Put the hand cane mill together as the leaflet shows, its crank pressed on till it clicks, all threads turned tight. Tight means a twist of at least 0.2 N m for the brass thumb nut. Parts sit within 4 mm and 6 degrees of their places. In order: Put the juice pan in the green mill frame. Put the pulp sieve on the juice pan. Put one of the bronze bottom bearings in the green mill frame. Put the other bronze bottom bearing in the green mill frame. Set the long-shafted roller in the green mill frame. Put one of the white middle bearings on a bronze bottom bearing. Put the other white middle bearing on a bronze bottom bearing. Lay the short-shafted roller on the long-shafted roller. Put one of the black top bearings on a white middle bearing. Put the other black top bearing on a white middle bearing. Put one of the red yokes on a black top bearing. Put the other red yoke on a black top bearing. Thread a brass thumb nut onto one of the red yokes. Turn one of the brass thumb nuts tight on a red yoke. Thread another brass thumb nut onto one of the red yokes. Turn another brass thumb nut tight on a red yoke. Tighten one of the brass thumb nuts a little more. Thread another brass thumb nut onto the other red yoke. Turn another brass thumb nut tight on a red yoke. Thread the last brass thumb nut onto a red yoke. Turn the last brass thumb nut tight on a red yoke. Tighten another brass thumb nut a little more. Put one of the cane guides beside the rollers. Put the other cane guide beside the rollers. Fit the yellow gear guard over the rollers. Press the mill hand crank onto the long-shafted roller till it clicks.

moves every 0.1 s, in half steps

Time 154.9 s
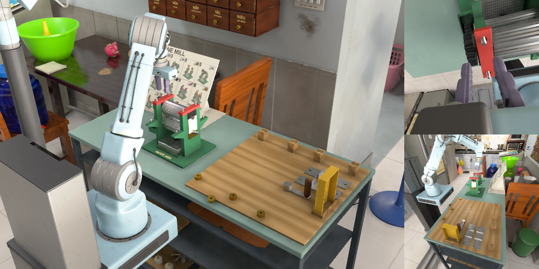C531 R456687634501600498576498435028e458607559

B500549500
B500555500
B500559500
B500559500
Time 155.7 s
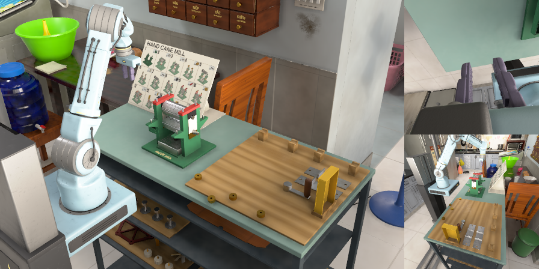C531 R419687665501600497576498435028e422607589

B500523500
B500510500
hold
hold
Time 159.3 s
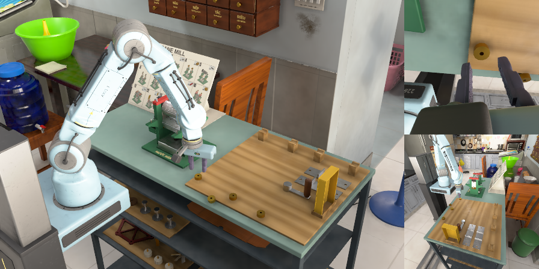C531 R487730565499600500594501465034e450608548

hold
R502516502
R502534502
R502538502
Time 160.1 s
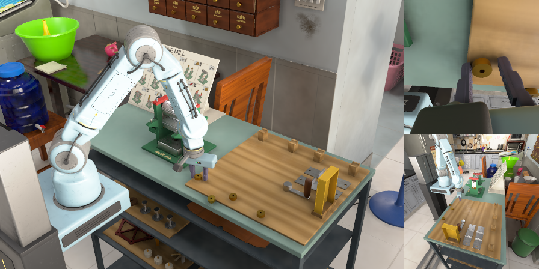C531 R487739565499600500594501465034e457613550

hold
R500500500
hold
R500500500500500500466
hold
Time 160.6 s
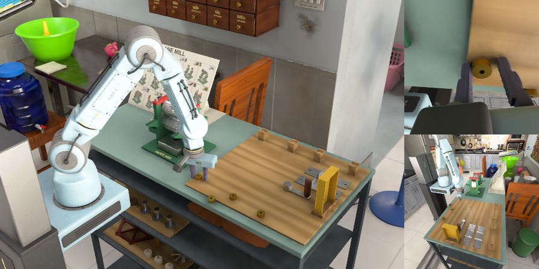C531 R487739565499600500594500465030e457614551

hold
hold
hold
hold
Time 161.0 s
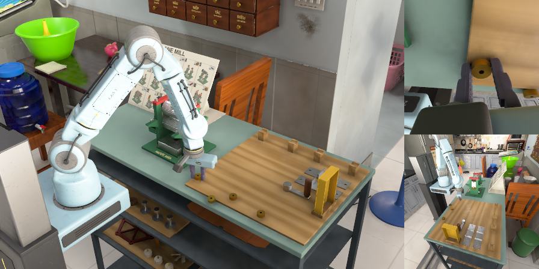C531 R487739565499600500594500465025e457614551

R500496500500498500500
R500478502500488500500
R499454506500474500500
R498432512500450500500
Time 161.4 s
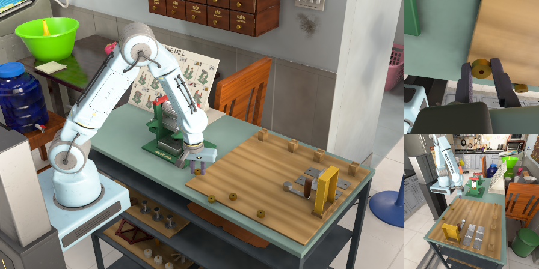C531 R487732566499600499598500479025e454611548

R497418518500428500500
R494414521500414502500
R494418523500412502500
R494416527500410500500
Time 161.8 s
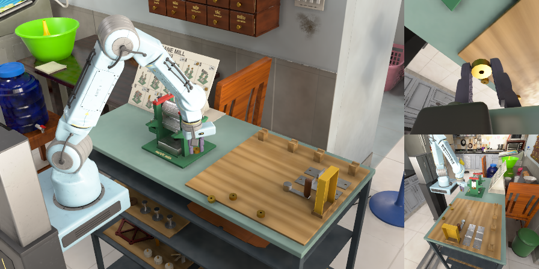C531 R486714571499600499591501541025e442603542

R491414531502410500500
R490416535500410502500
R492420539500410502500
R491424545502412500500
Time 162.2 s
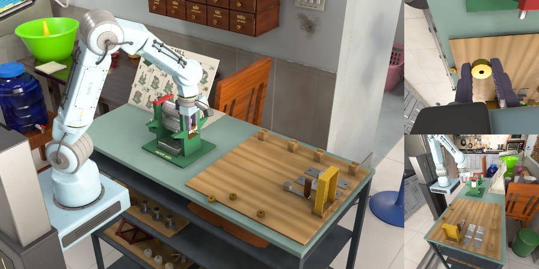C531 R485698578499600499552501585025e432598539

R488428551502412500500
R484440560500414502500
R483454568500416502500
R486480561500430500500
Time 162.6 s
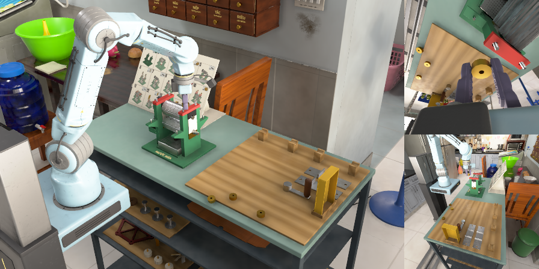C531 R482684590499600499489501599025e429597540

R488502547500448500500
R494508527500472500500
R498502510502490500500
hold
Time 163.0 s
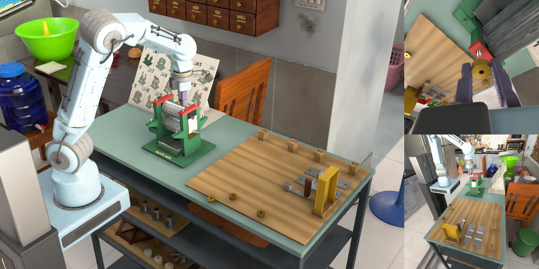C531 R480685597499600500465500594025e433598541

hold
R498510500500508500500
R494518499500512500500
R496520499500510500500
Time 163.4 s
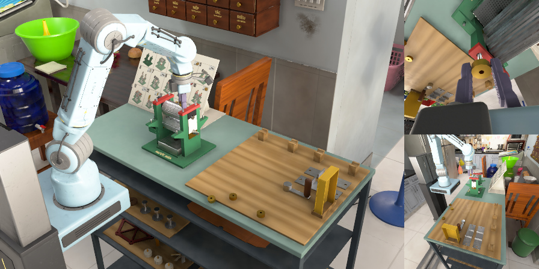C531 R479687597499600500470500595025e433599542

R498518502
R498518500500502500500
R498518500500508500500
R496512499500546500500e499500506
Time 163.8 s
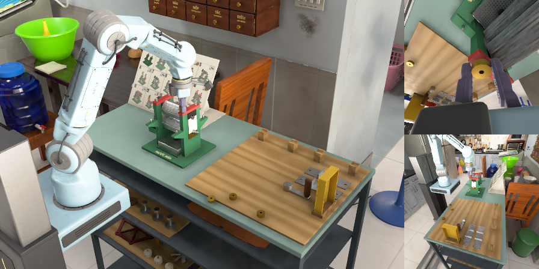C531 R479691597499600500478500597025e435599542

R492504501500586500500e485494516
R489504502500604500500e478490521
R489504504500604500500e478492521
R491504505500604500500
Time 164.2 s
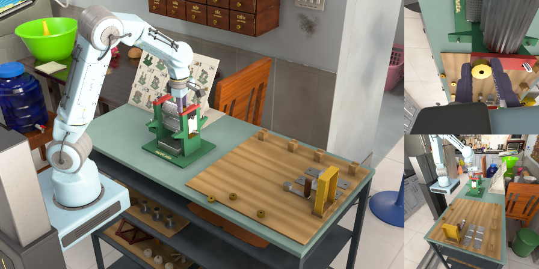C531 R477691597499600500551500586025e431597546

R491504507500604500500
R493504507500604500500
R494504509500604502500
R496504510500604502500
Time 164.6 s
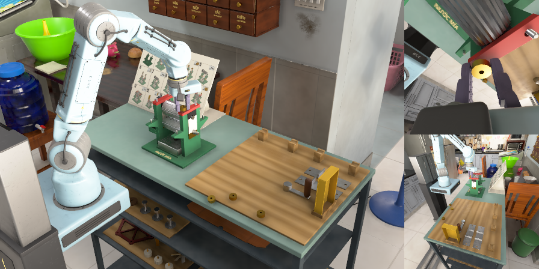C531 R476691599500600500597501526025e427597550

R498504510500604500500
R499504508500604502500
R501504508500606502500
R503504507500604502500
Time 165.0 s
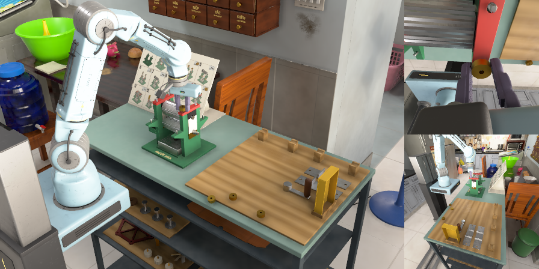C531 R476691602500600500587500451025e426596554

R505504507500606502500
R505504505500604502500
R506504503500604502500e507504509
R508504501500606502500
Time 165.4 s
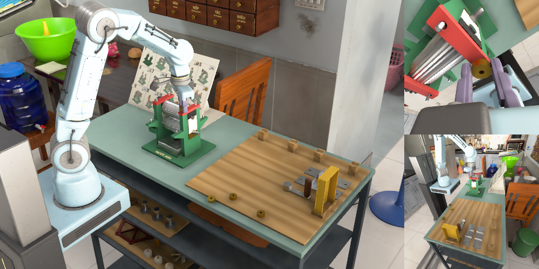C531 R478691603500600499527499404025e426597557

R508504499502608502500
R507504497502610502500
R507504495500612502500
R505504495500610500500
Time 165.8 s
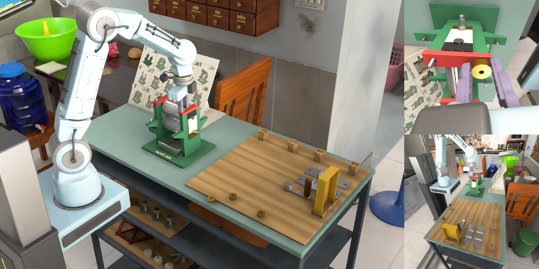C531 R481691602500600499448499415025e426597560

R505504493500610500500
R504504490502608502500
R502504490502610500500
R500504490500610500500
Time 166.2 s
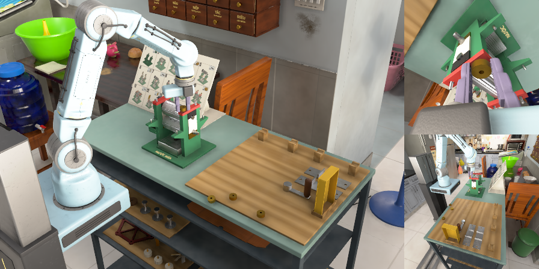C531 R482691600500600499402499479025e424597562

R498504489500608500500
R496504489500610500500
R493504491500608500500e492498501
R493504493500604500500
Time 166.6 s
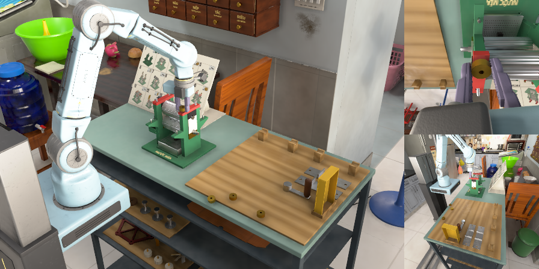C531 R481691598499600499417500556025e422597563

R493504495500580500500
R494504497500550500500
R496504499500530500500
R496502499500526500500
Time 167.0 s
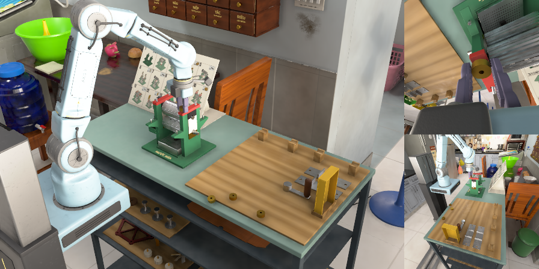C531 R480691597499600499442500582025e420596563

R496502499500524500500
R496502499500524500500
R496502499500524500500
R496502499500524500500
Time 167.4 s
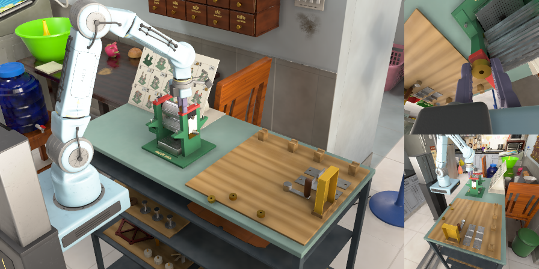C531 R480691597499600499458500591025e420596564

R496504499500524500500
R498504500500522500500
R498504500500514500500
hold
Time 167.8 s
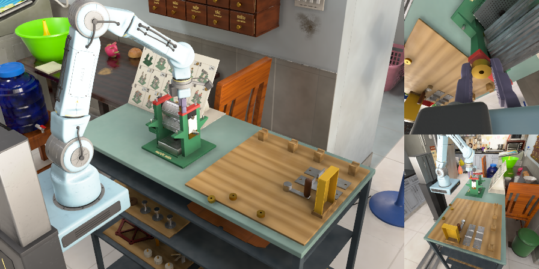C531 R479691597499600499470501595025e418596565

hold
R500504500500500500510
R500504500500500500507
hold
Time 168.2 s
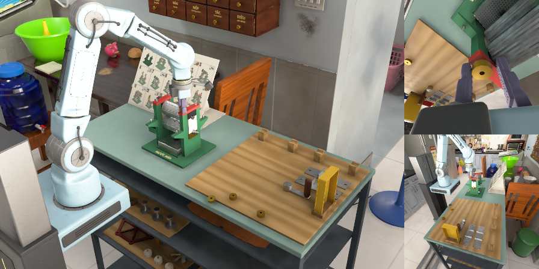C531 R479691597499600499470501595032e418596566

hold
hold
R502498502500472500500
R508498503500430500500
R513498506500404500500
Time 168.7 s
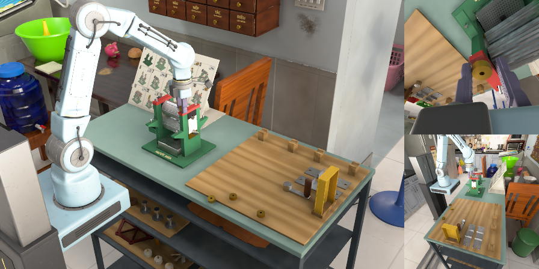C531 R480691597499600499448500585032e419597565

R513498508500398500500
R509500510500398500500
R506500511500396500500
R504500515500392500500
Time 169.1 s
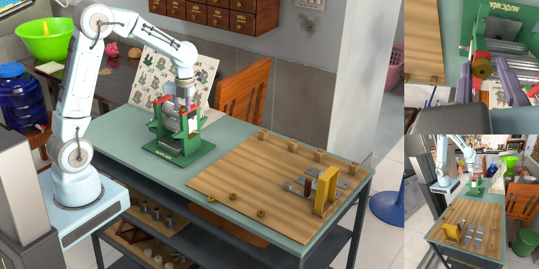C531 R482691599500600499403500524032e422597564

R500500514500392502500
R498500514500392502500
R496502513500392500500
R492500511500392500500
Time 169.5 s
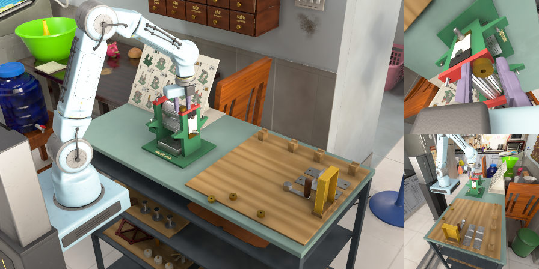C531 R482691602499600499416499446032e424598564

R489500508500394500500
R487500508500392500500
R487500506500390500500
R488500502500394500500
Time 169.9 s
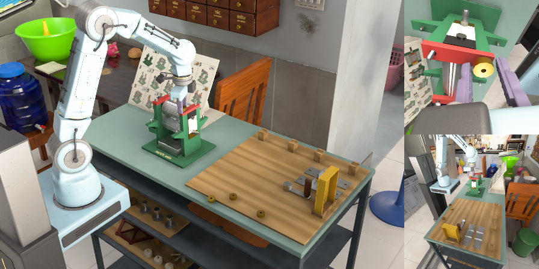C531 R479691604499600499482499402032e424597562

R486500500500392500500
R487500496500394500500
R487500494500396500500
R489500492500396500500
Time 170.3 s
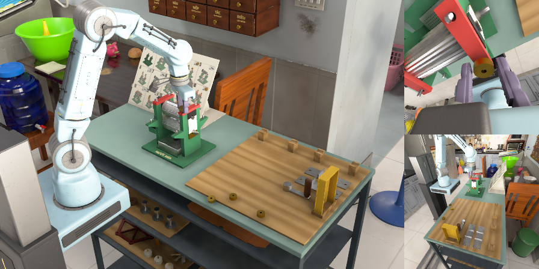C531 R476691603499600499558500418032e424597559

R491500490500396500500
R494500489500400500500
R496500487500402500500
R498500488500402500500
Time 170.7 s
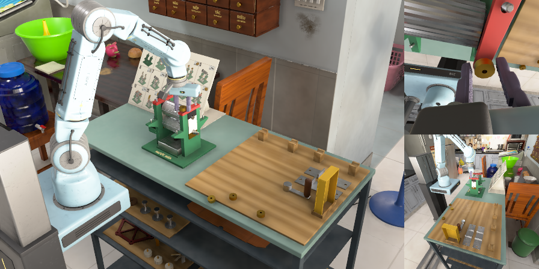C531 R475691601499600499598501481032e424596556

R500500486500400500500
R502500486500402500500
R506500489502400500500e509500479
R508500489502400500500e513502480
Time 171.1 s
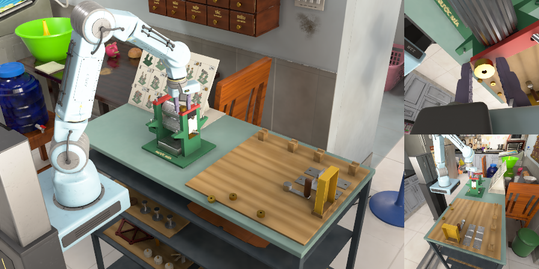C531 R475691598499600499584501554032e425596552

R510500489500402500500e513502484
R509500493500400500500
R513500496500398500500
R514500498500394500500
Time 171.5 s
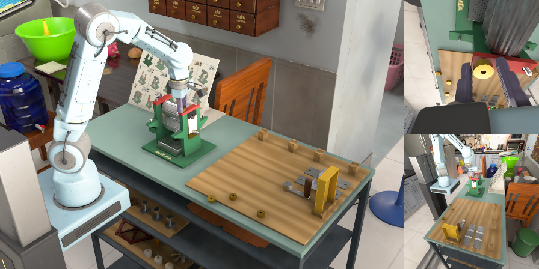C531 R477691596499600499524501597032e428597549

R514500502500396500500
R510500504500428500500
R504500503500468500500
R500500500
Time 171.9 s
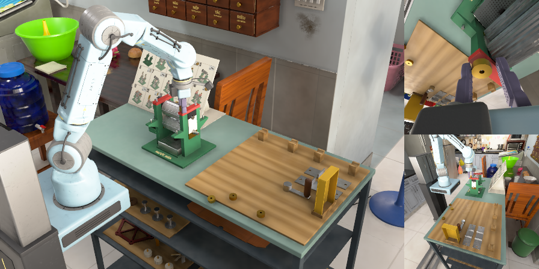C531 R479691597499600499471501596032e431598547

hold
R500500500500502500468
R498500502500504500500
R498500502500510500500
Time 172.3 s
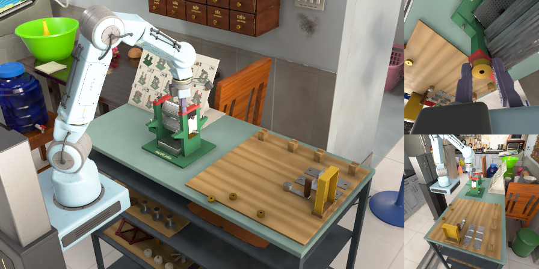C531 R479691597500600499472501596025e431598547

R494500501500542500500
R490500500500578500500
R489500502500598500500
R489500504500602500500
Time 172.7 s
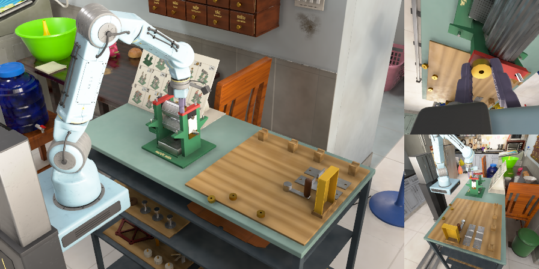C531 R478691597500600499521501598025e428597550

R489500506500606500500
R491500507500604500500
R492500509500602500500
R494500509500602500500
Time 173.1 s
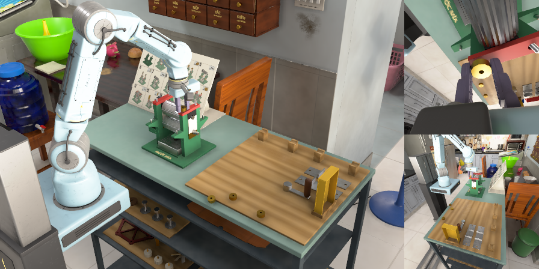C531 R476691598499600499584501554025e425596553

R496500510500598500500
R498500510500600500500
R500500510500602500500
R500500510500606500500
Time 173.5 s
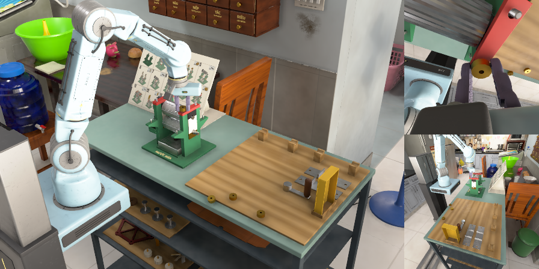C531 R476691600499600499600501491025e424596556

R503500509500602500500
R505500509500602500500e503502509
R507500507500602500500e505502507
R507500505500604500500
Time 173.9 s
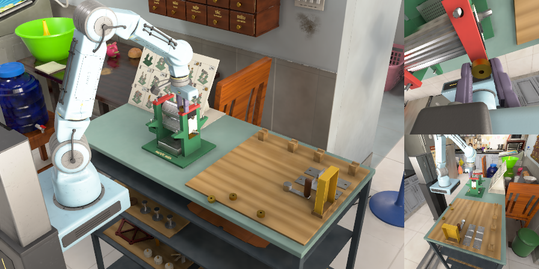C531 R477691602499600499557500418025e424597558

R508500503500606500500
R508500501500608500500
R508500499500608500500
R509500497500608500500
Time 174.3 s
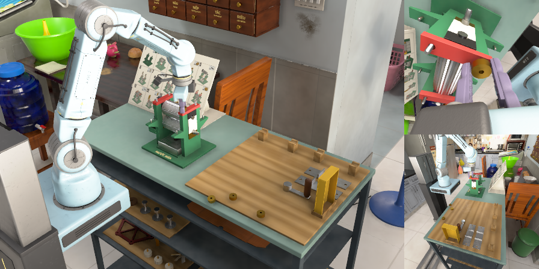C531 R479691603499600499480499402025e424597561

R507500495500608500500
R505500493500610500500
R505500493500608500500
R502500490500610500500
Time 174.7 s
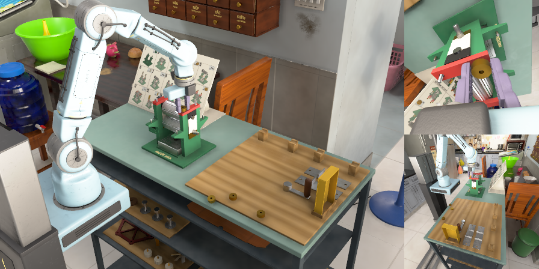C531 R481691601500600499415499447025e423597564

R500500490500610500500
R498500489500608500500
R496500489500606500500
R493500491500606500500
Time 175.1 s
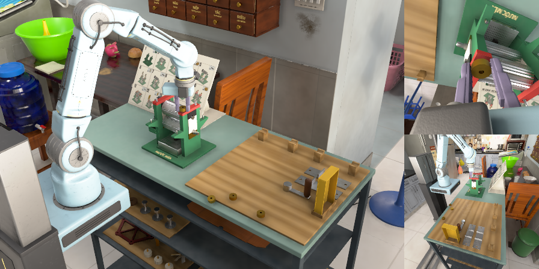C531 R482691599499600499404500526024e421597566

R493500493500604500500
R491500492500602500500e490498498
R491500494500600500500
R490500496500590500500
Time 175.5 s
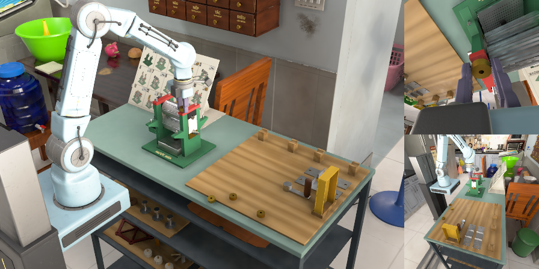C531 R480691597499600499449500586025e419597566

R494500499500552500500
hold
hold
R500500502500500500510
